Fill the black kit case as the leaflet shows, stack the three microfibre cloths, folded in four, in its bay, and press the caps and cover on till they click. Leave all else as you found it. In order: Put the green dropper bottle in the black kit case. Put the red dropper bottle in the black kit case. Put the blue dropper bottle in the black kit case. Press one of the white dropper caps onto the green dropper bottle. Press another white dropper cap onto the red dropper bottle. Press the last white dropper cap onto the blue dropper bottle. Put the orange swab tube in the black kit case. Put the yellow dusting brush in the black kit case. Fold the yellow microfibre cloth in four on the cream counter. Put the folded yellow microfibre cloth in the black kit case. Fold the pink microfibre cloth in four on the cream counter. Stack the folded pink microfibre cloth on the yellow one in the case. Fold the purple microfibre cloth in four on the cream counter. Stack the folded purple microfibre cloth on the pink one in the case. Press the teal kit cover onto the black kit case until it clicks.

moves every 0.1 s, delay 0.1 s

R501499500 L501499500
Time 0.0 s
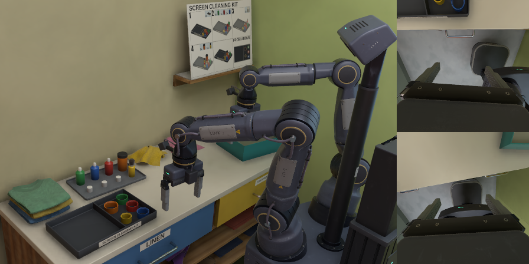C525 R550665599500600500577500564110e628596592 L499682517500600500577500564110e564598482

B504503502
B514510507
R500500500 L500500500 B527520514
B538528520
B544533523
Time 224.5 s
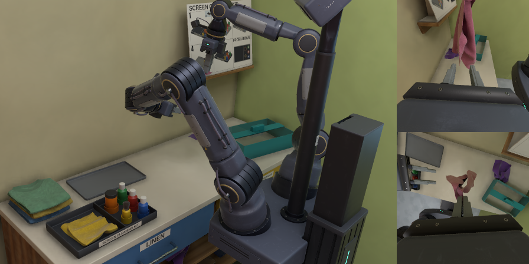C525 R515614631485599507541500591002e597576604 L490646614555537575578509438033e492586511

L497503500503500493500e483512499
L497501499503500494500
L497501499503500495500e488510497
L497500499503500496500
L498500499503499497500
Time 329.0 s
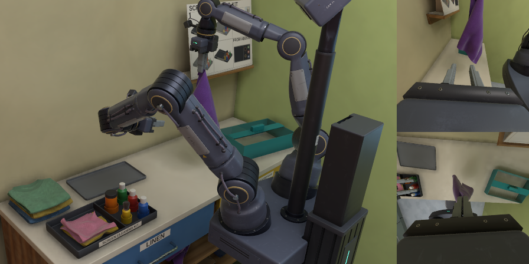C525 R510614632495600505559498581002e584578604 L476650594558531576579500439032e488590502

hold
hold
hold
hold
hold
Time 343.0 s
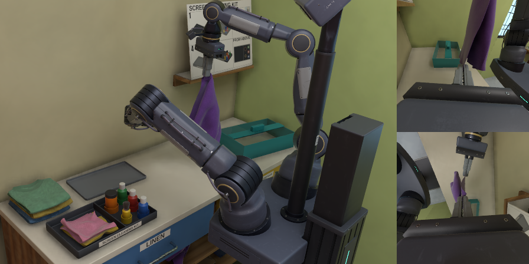C525 R516618630495600503435494576002e594578610 L504665628589526537540494408002e473610540

R511509498500482499500 L491500481492496513500
R512510499500482499500 L490499480493496513500
R513510499500483499500 L491497480493497512500
R512512499500482499500 L492496479493497512500
R512514499500482499500 L493494478492496513500
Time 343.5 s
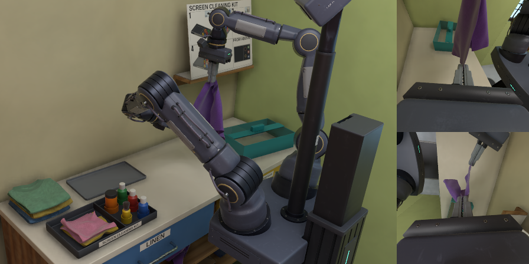C525 R522624629496600502414495551002e601577611 L499665618578550537547491412002e481598531

R512515498500482500500 L494494478493496512500
R511516498500482500500 L495492478493496512500
R510517497500482499500 L496491478493497512500
R509518496500482499500 L498491479492497512500
R508518496500482499500 L498491480492496512500
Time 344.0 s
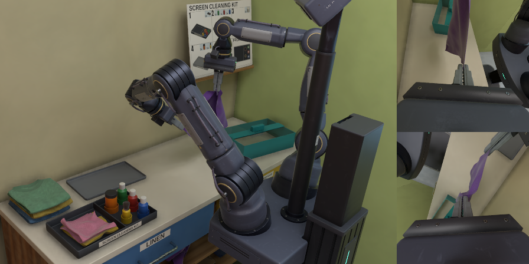C525 R527633629497600500402497520002e606577612 L496661607562570534555491417002e492587521

R507518495500482500500 L499490481493496512500
R506518494500482500500 L500490482493496513500
R505517493500482499500 L501491484493496513500
R504517493501482499500 L500492485492496512500
R503517492501482500500 L500492486493496512500
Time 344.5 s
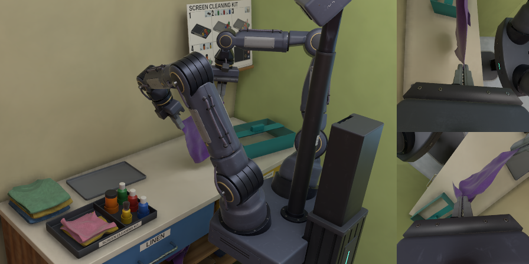C525 R530642626498600500401498487002e608577612 L496656598542586528563494423002e503580513

R503516491500483500500 L502493486493497512500
R503515490500482499500 L503493487493497512500
R502514490500482499500 L502494488492496512500
R501512491500484499500 L502496489493496511500
R500509492500487500500 L503497490495497509500
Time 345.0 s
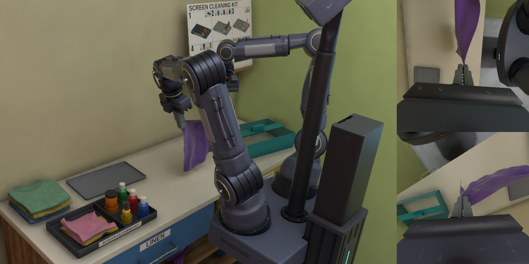C525 R531651621499600500410499456002e608577613 L496653591521596517569498428002e509578509

R501506494500490500500 L502497493496498507500
R501504496500494500500 L502498495497499504500
R501502498500497500500
hold
hold
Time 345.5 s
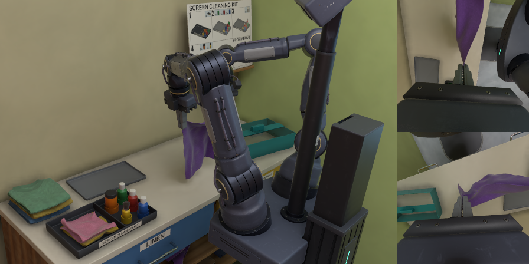C525 R531654619500600500417500444002e607577613 L497652589512598512571500430002e510577508

hold
hold
hold
hold
hold
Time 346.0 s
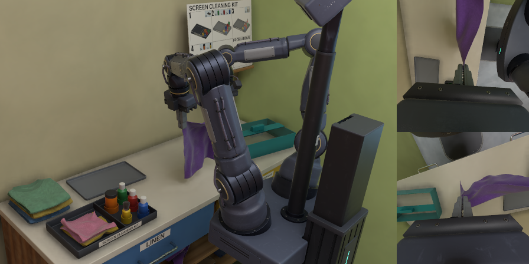C525 R531654619500600500417500445002e607577613 L497652589513598512571500430002e510577508

hold
hold
hold
hold
hold
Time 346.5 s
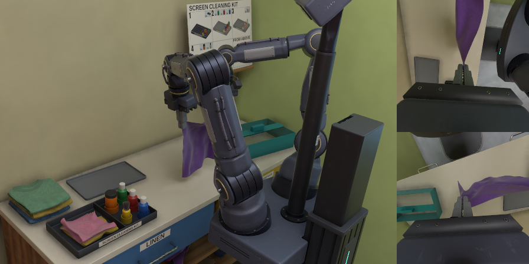C525 R531654619500600500417500445002e607577613 L497653589513598512571500430002e510577508

hold
hold
hold
hold
hold
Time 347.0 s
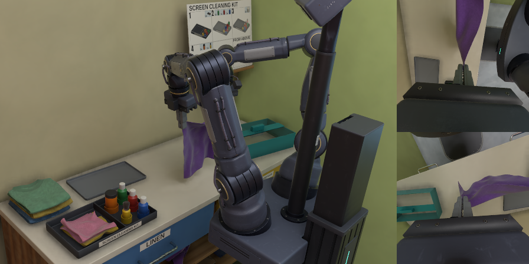C525 R531654619500600500417500445002e607577613 L497653589513598512571500430002e510577508

hold
R501502500 L500501500
R501505500 L500504501
R501511501 L498508503
R499515502 L496511505
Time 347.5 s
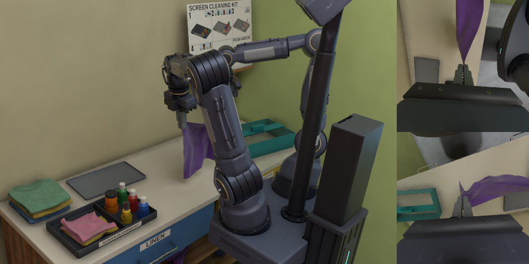C525 R531655620500600500417500445002e607578613 L497654589513598512571500430002e510578509

R496519505e489501501 L493513508
R493520508 L490515510
R491519509 L487516512
R489518511 L486516513
R488517512 L487515513
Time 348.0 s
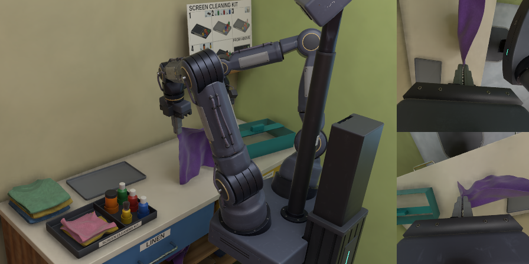C525 R527665623500600500417500445002e599579616 L491662594513598512571499430002e505580517

R488516512 L487515512
R487515512 L487515512
R487515512 L487515512
R487515512 L488515512
R487516512 L488516511
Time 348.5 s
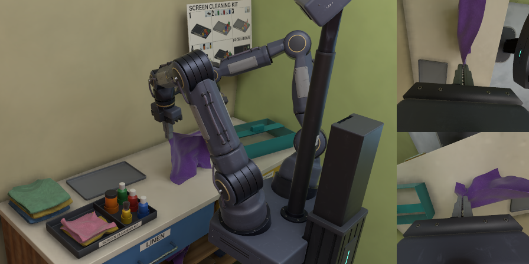C525 R520674630500600500417500445002e590583620 L484670601513598512571499430002e500583526

R487515512 L488515511
R488516512 L488515511
R487515513 L488515511
R487515513 L488516511
R487515513 L488515511e494510518
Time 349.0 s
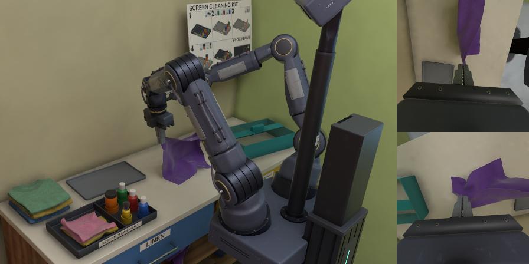C525 R513682637500600500417500445002e580588624 L477678607513598512571499430002e494588534

R487515513 L488515511
R487515513 L489515512
R487514513 L487515511
R486514513 L487514511
R486514513 L488514511
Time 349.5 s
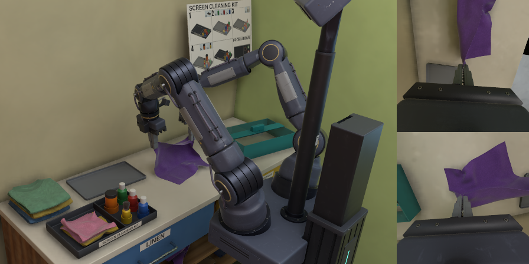C525 R505691644500600500417500445002e572595628 L470687613513598512571499430002e490594542

R487514512 L489515512
R488514512 L488515512
R489513512 L489513510
R490511511 L491511509
R493507507 L494507506
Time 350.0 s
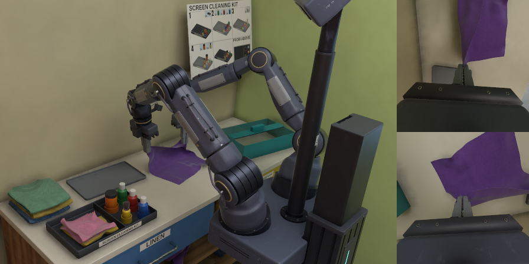C525 R498698650500600500417500445002e565603632 L463695619513598512571499430002e486602549

R496504503 L496504504
R498501501 L499501501
hold
hold
hold
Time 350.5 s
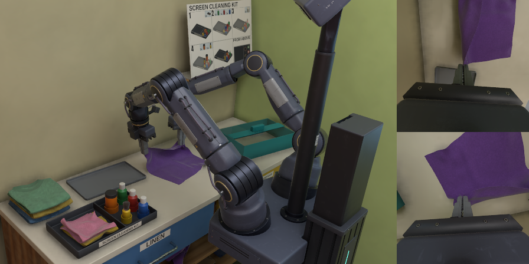C525 R496700652500600500417500445002e563605632 L462696621513598512571500430002e485603550

hold
R502498499500499500500 L503498498
R504496499500498500500 L505497496500499501500
R506494498500496500500 L510495492500498501500
R509493496500495500500 L515493489500497500500
R512494494500494500500 L519493486500496500500
R514495492500493500500 L520495485500496500500
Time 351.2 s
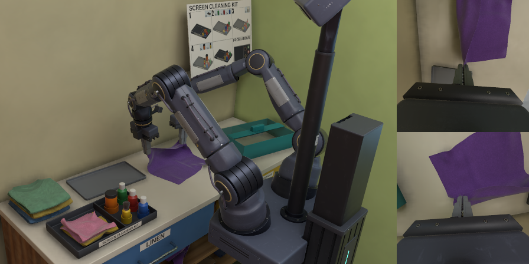C525 R499698651500600500420500440002e567602632 L466694618512598513574500432002e488598546

R517498489500492500500 L521499484500496500500
R519501487500492500500 L521502484500496500500
R520503486500492500500 L521505484500496500500
R520505485500492500500 L520506485500496500500
R519508486500492500500e508493497 L520510485500497499500
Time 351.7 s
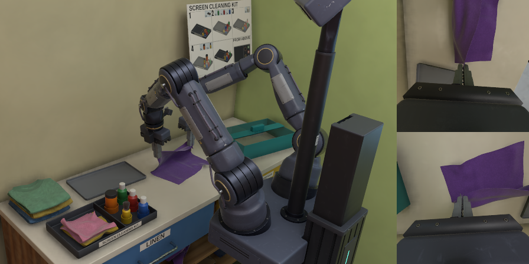C525 R508698645500600500430500429002e574596632 L477696610510599514578500438002e493592541

R518511487500493500500e505495497 L519513486500497500500
R517513488 L518516487
R516514488 L517516488
R515514489 L516517488
R513514490 L515517488
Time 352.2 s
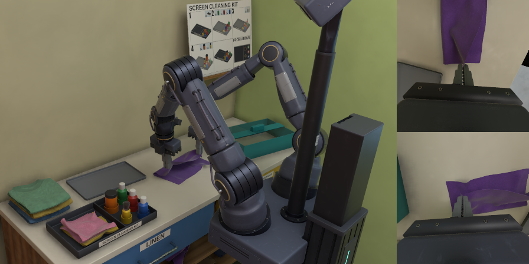C525 R517705639500600500435500424002e576594631 L486703603510598514581500441002e495590541

R512513491 L513516490
R511512492 L511514492
R507508494 L508511494
R504505496 L505507496
R502502498
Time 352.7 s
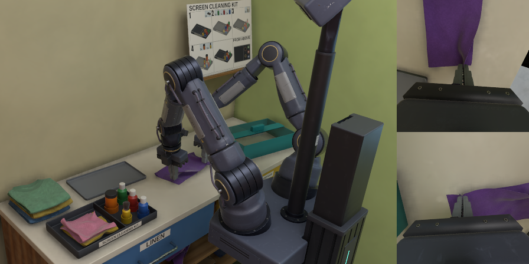C525 R522711635500600500435500424002e575595631 L492711599510598514580500441002e495591543

L501500499
hold
hold
R500500500 L500501500
R500501501 L499503500
R499503502 L498504501
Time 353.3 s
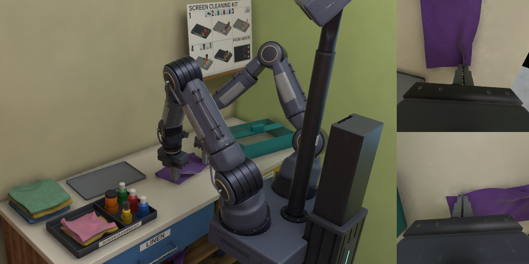C525 R522712635500600500435500424002e575595631 L492712599510598514580500441002e494592544

R499503502500500500510 L498504501500500500510
R500503501 L499503501
R501502500500500500522 L499502501500500500522
R502501501 L500501500
R502500502500500500526
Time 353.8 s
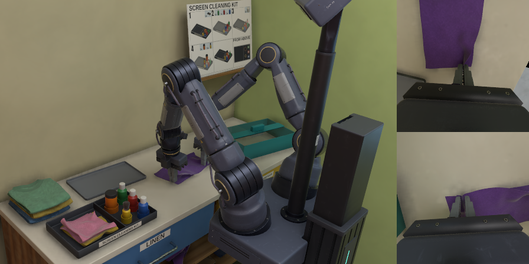C525 R522713636500600500435500424024e574596632 L491713600510598514580500441011e493593545

R503500503
R504500504 L501498499
R505499504
R504498504
R503497503 L501497499
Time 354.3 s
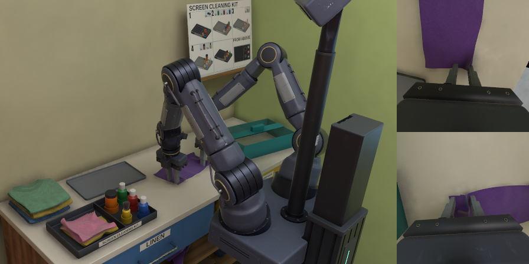C525 R523713638500600500435500424036e575596633 L491713600510598514580500441024e493593545

R502494502 L502495498
R502489501 L504491497
R503485502 L505487497
R504481503 L506483498
R503479503 L506481499
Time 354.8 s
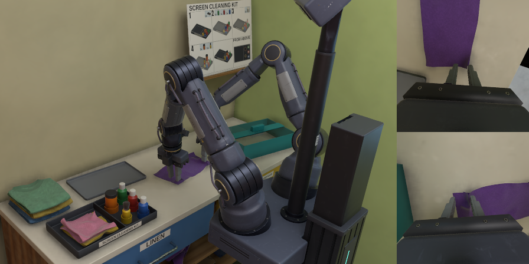C525 R524707640500600500435500424036e580593632 L493708599510598514580500441024e496590541

R503479502 L504482502
R503482502 L502484504
R503487501 L501488504
R502492501 L501493503
R501496500 L501497501
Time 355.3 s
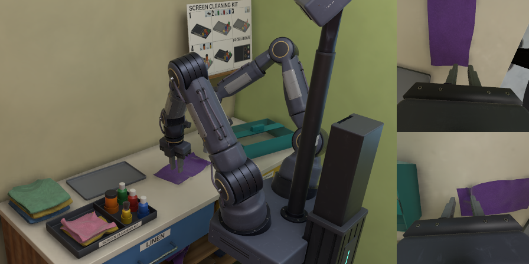C525 R525699641500600500435500424036e585590630 L494701600510598514580500441024e498587538

hold
hold
R500500498500500500494
R498501496
R496503493
R494505491
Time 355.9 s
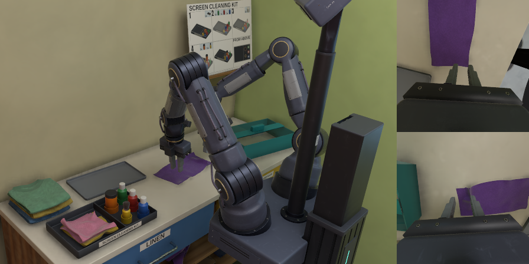C525 R524700640500600500435500424034e584591630 L494701601510598514580500441024e498587538

R493508489
R492511488
R493514489
R494517490
R496518494
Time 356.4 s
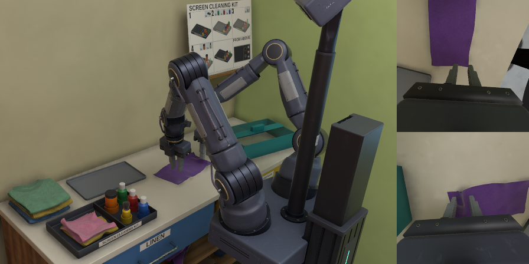C525 R521707635500600500435500424030e577594630 L494701601510598514580500441024e498587538

R498518497e486507500
R500516498
R501513499
R501509499
R501505500500500500507
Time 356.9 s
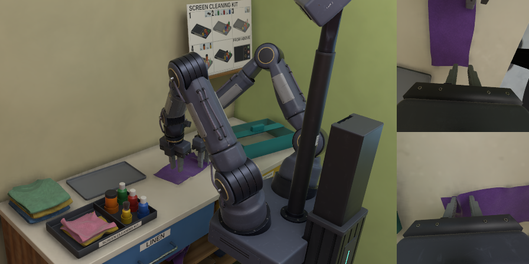C525 R520715634500600499435500424030e572597631 L494701601510598514580500441024e498587538

hold
hold
L500499500
hold
hold
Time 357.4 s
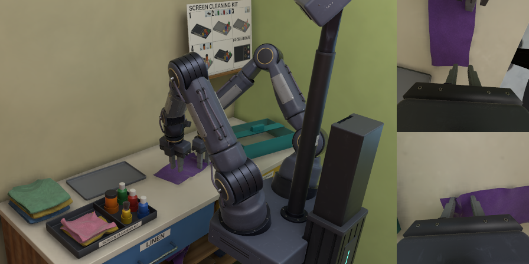C525 R520715634500600499435500424037e571597631 L494701601510598514580500441024e498587538

R501501500500500500507
R502501501
R503500502500500500508
R504501503
R504501503500500500507
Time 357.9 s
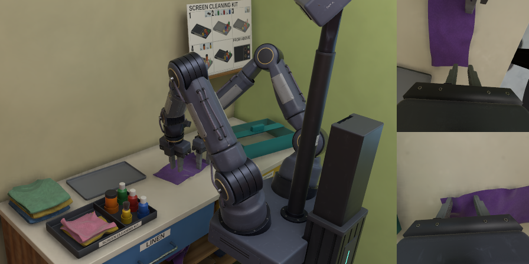C525 R520715635500600499435500424051e572597631 L494701601510598514580500441024e498587538

R504501503
R504501503500500500506
R504501503
R504501503
R504501503
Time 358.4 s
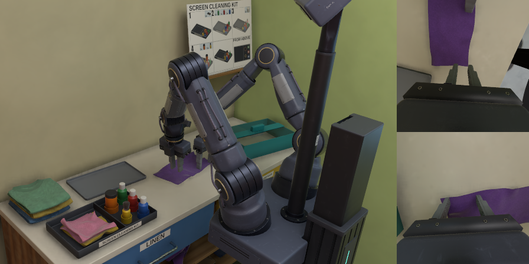C525 R522715636500600500435500424063e573597632 L494701601510598514580500441024e498587538

R504501503
R504500502
hold
R502496500
R501491500
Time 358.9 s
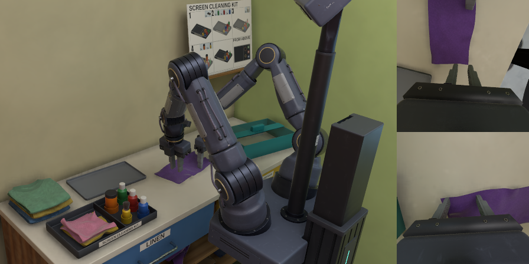C525 R523714637500600500435500424064e574597632 L494701601510598514580500441024e498587538

R502482501
R503474503
R506470506
R508473507
R508479507
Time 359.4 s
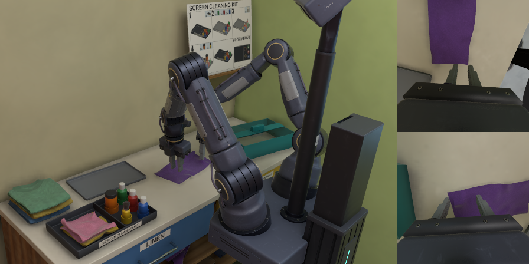C525 R525702640500600500435500424064e583591631 L494701601510598514580500441024e498587538

R506488505
R503494502
hold
hold
hold
hold
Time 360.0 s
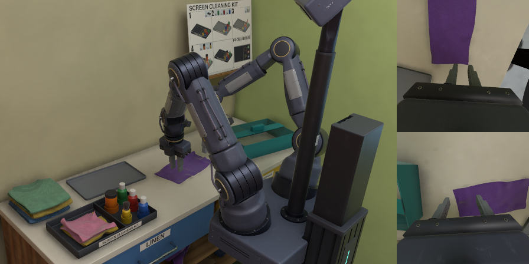C525 R526699641500600499435500424064e585590630 L494701601510598514580500441024e498587538

R502497500500502500486 L501499500500498500540
R503493501500504500500 L501498502500496500540
R505486503500508500500 L502497505499493500540
R507481505500512500500 L502496507499490500539
R510477507500515500500 L503495509498487500500
R512476507500516500500 L503495510498486500500
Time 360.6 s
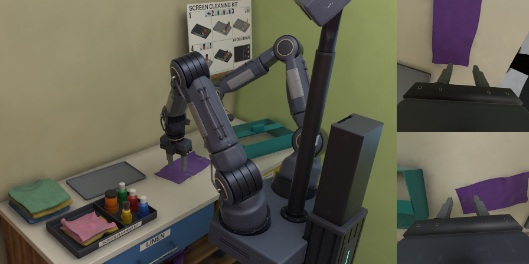C525 R528693643500600499425500433050e590587628 L494700603509599514587499451063e501587541

R513475509501518500500 L503496511498485500500
R513478510500518500500 L502496511499485500500
R514480511500518500500 L503497511499485500500
R516483512500517500500 L503498511498485500500
R517484512500517500500 L503499511498485499500
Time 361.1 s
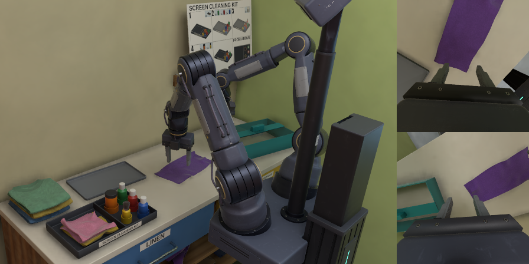C525 R535682649500600500408499461050e599583624 L495698609505599512597498476066e506587546

R518485514500518500500 L504499510498485499500
R520486516500518499500 L504500510498485500500
R521486516500517499500 L504501511498485500500
R521487516500517500500 L504502511499485500500e513503515
R521489517501518500500 L504501511499485500500
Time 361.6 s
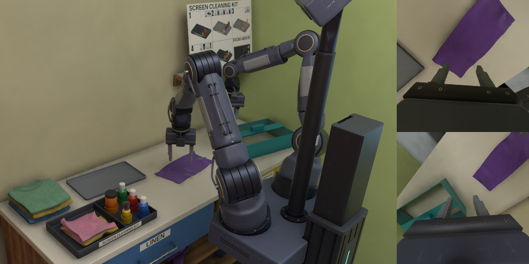C525 R545674657500600499400500492050e606581621 L497699616503599510600496504066e511588554

R522491518501518500500 L504502510498485500500
R522493518500518500500 L503503510498484500500
R522495518500518500500 L504503510498484500500
R521497517500517500500 L504503510498485500500
R521498517500517499500 L503503509499485500500
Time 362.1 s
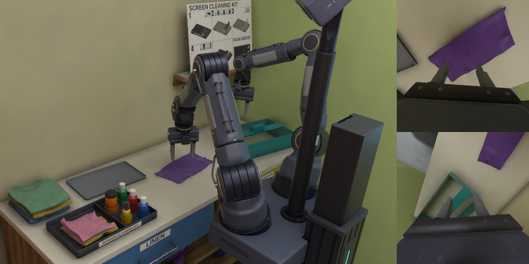C525 R556671667499600500403499524050e611580620 L499700621501600507595497532066e516591561

R522499518500518499500 L503504509499485500500
R521499518500518500500 L503504508498485499500
R521499518501517500500 L503505507498485499500
R521499518501517500500 L503506507499485500500
R521499518500518500500 L503507507499485500500
